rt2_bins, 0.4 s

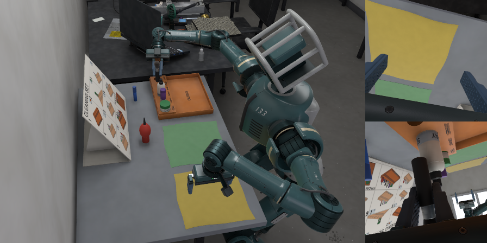R 426 -456 135, 16 85 -51, -98 20 1, 20. L 361 278 186, 0 -21 -98, 100 1 0, 110. Base. Camera 594 963 1107, -15 -73 -67, -98 19 2

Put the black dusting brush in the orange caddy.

0 123 124 103 128 128 130 217 128 128 128 128 128 128 0 128 128 128
